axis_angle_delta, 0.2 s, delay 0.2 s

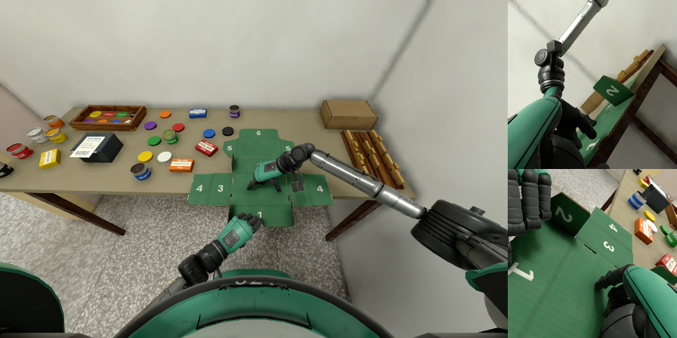R 429 -37 793, 0 0 -100, 8 100 0, 71, tips 15 -12 123, 16 104 124, 6 44 75, -10 40 66, -21 39 60. L 294 -7 784, 56 -44 -71, -40 60 -69, 20, tips 15 -22 124, 15 -71 126, 6 -44 74, -10 -40 66, -21 -39 60. Base. Head 0 49. Camera 105 0 1345, 60 0 -80, 0 -100 0

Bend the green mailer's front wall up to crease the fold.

right position: -0.1 -0.6 -1.5; rotation: -0.97 0.23 -0.08 2.5; gripper: 5.6; thumb: 0.0 0.0 0.0; index: 0.1 -1.2 0.3; middle: 0.0 0.0 0.0; ring: 0.0 0.0 0.0; little: 0.1 0.0 0.0
left position: 0.7 0.0 0.5; rotation: 0.59 0.55 0.59 0.8; gripper: 2.1; thumb: 0.0 0.1 0.0; index: 0.0 0.0 0.0; middle: 0.0 0.0 0.0; ring: 0.0 0.0 0.0; little: 0.0 0.0 0.0
base: 0.0 0.0 0.0
head: -0.2 0.0
